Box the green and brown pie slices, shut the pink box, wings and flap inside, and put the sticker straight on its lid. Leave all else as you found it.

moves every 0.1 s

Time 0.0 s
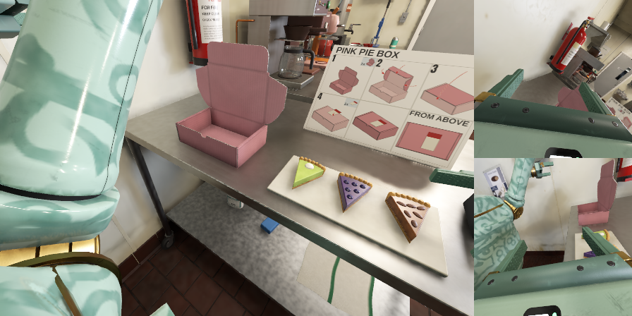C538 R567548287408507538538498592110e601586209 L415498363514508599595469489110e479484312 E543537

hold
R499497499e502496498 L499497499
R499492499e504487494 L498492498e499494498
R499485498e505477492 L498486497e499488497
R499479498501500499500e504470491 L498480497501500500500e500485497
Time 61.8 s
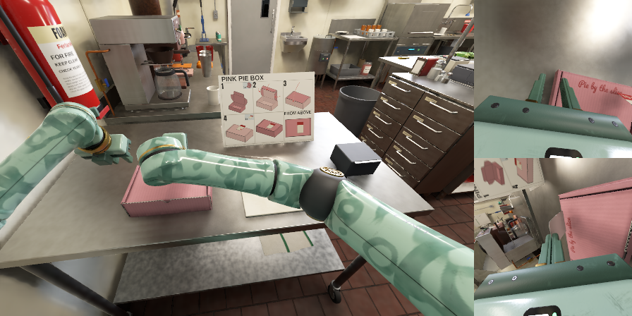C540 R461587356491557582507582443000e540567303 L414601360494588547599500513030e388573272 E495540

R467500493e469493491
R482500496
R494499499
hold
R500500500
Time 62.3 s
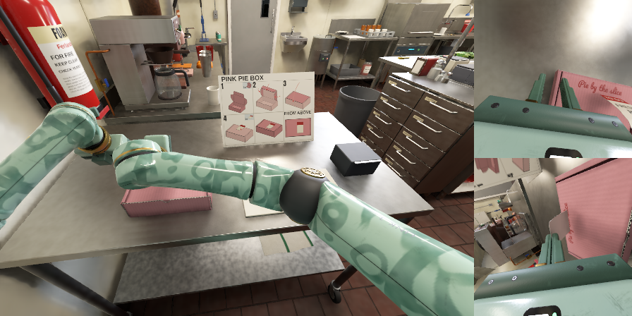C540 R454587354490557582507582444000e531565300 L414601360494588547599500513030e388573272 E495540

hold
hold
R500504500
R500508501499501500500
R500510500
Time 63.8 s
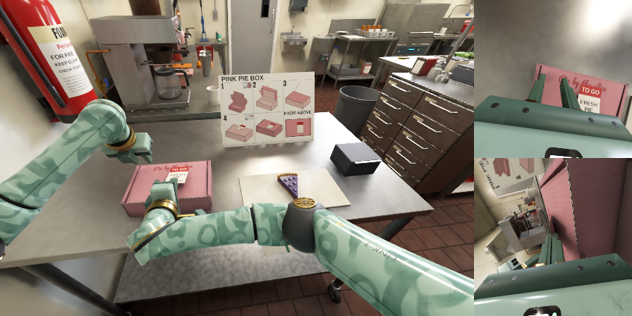C540 R455605346489525596503597475000e532579295 L430603362495592540599500513030e397574280 E495540

L545506505494500499500
L545505505494500499500
L543507505494500499500e535499519
L534511504496500500500
L523515503497500500500
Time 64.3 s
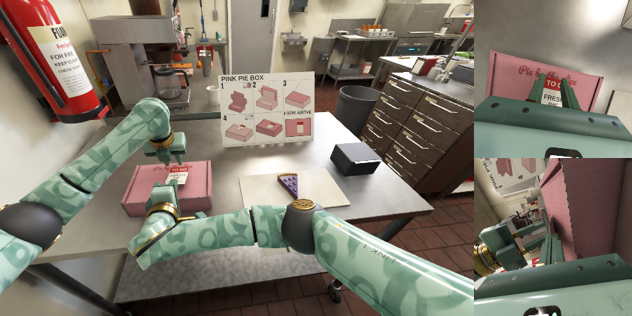C540 R454605346489524597503597476000e532579294 L451608365496595530599500513030e414573290 E495540

L511516501
L504515500
L501509500
hold
hold
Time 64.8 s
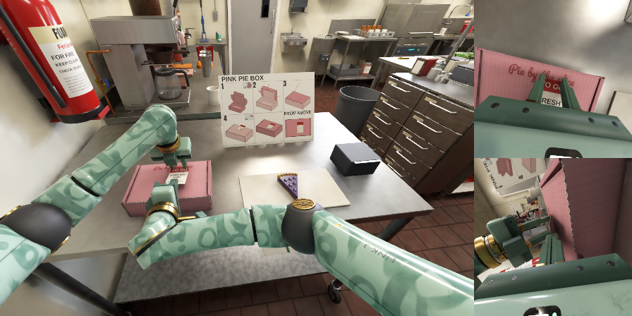C540 R455605346489524597503597476000e532579295 L453612365496595530599500513030e417575290 E495540

R500500499500500500514
hold
hold
R500500501
R500500497
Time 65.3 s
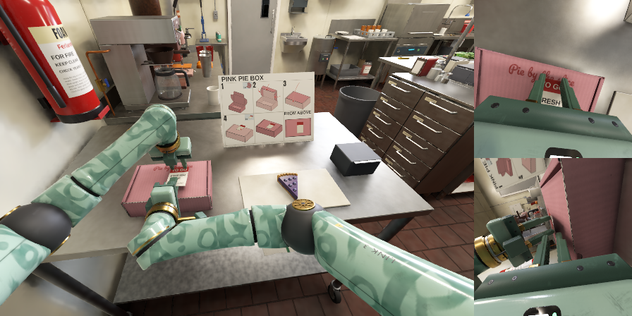C540 R455605346489524597503597476014e532579295 L453612365496595530599500513030e417575290 E495540

R501499490
R508498485499499499500
R519497484498497498500
R531496487497494497500
R541495493495492496500e552496517
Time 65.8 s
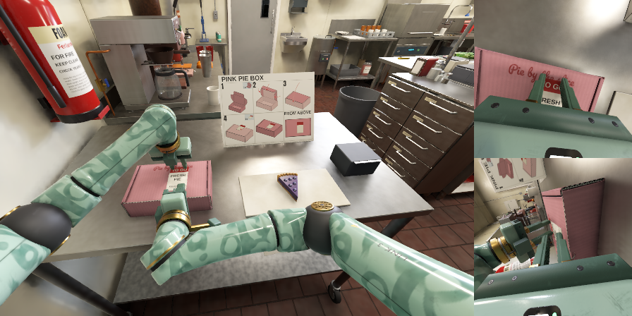C540 R464603338483528595508596473014e542583296 L453612365496595530599500513030e417575291 E495540

R547494499494490494500e559486519 L500502498500500500500
R549494501493490492500e561479516 L501497494501500500500
R547492501493490491500e558473513 L502494485504500501500
R544490501493490489500 L503495474509500502500
R541489503493490488500 L503501474508500501500
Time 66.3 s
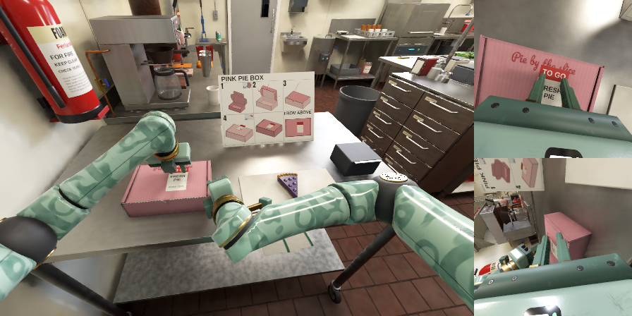C540 R489600338472544585530589464014e573571304 L454611357495592538599500513030e411578286 E495540

R539489504493490487500 L501507485504500500500
R535490504493491488500 L501508495501500500500
R529492503494493491500e532469497 L500505499
R520494502496495494500e521480496 L500502497500500500500
Re510491498 L500497494501500501500
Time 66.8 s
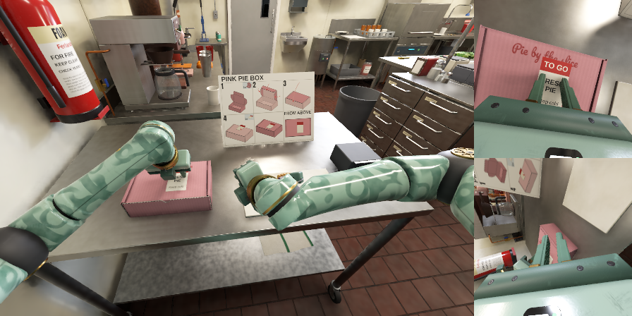C540 R504596339470557577548578461014e592556302 L454612355495591541599499514030e408580283 E495540

R502499500 L502495486503500501500
L504496475507500501500
L503501474508500501500
L502506485505500501500
L501508496
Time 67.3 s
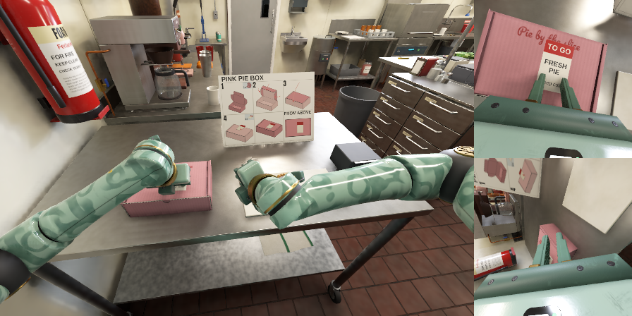C540 R504596339470557577549578461014e593555303 L456612346493586550599500514030e403584278 E495540

L500506500
L500502500
L500496500
L498486497501500501500
L495473490504500501500e493494499
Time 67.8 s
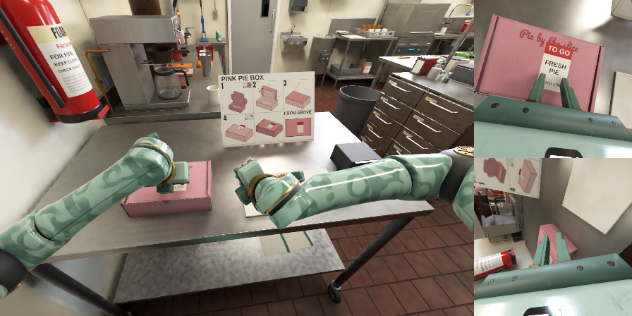C540 R504596339470557577549578461014e592555302 L455608345493586551599500514030e403583278 E495540

L495474489505500501500
L497486494
hold
hold
hold
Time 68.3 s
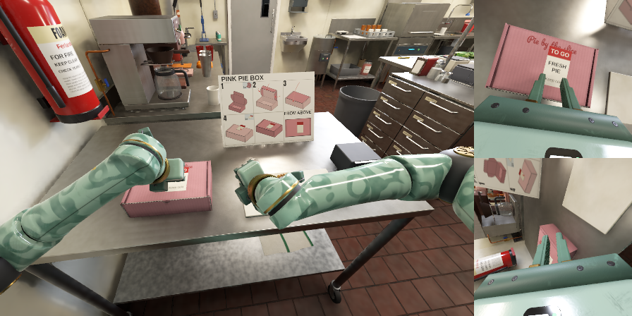C540 R504596339470557577549578461014e592556302 L454603343492584554599500513030e401582277 E495540

R503496499499499496540 L490493496501501500530
R506492500498498493540 L478487492
R508488500497497490540 L467482489501501500500
R511486499496496488516 L461478488502501500500
R512485499496496487500 L458476487502501500500
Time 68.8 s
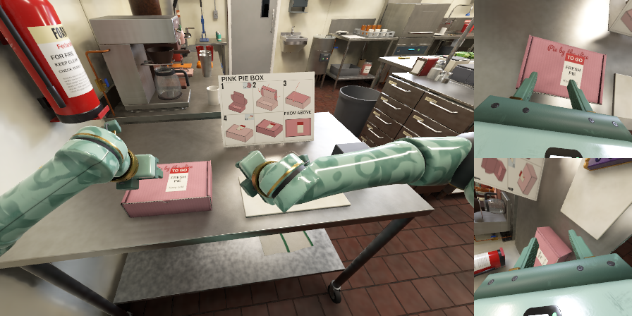C540 R509591339477565572563567460060e593548303 L439594338494582557599500512060e389577271 E495540

R511485499496496488500 L460477486502501501500e470485474
R510487500496497489500 L465481488
R508490500497498492500 L473485492501500500500
R504494500498499495500 L486491496
L496497498
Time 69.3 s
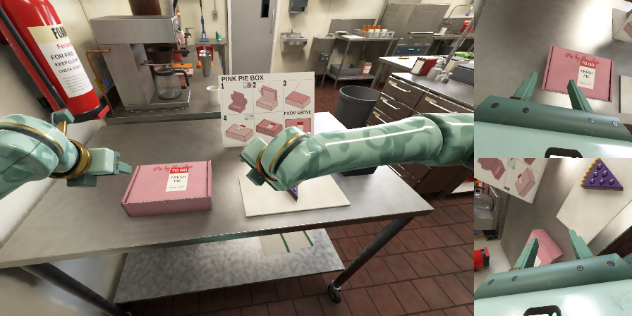C540 R512585339484572568573555459060e594539303 L425586334494581559599500511060e377570260 E495540

R500500500500500500500
L500500500
hold
hold
hold
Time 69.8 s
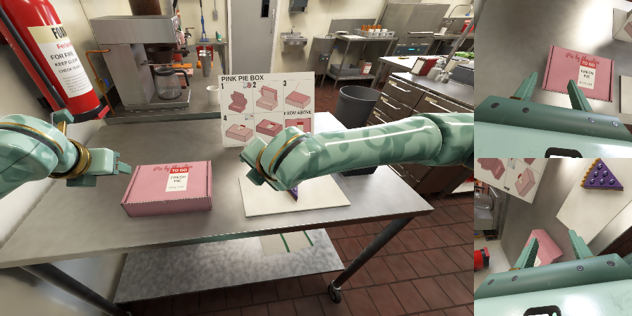C540 R512586339484572568573554459060e594539303 L425586334494581559599500511060e377570260 E495540

hold
hold
hold
hold
hold
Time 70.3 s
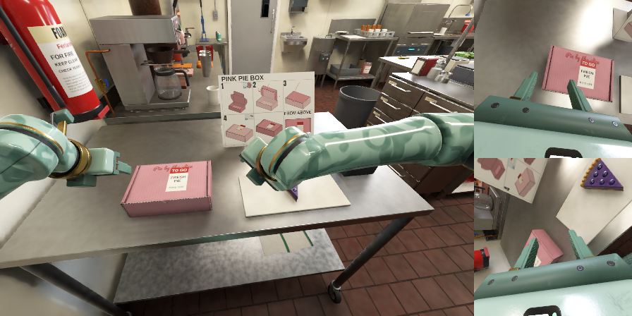C540 R512586339484572568573554459060e594539303 L425586334494581559599500511060e377570260 E495540

done
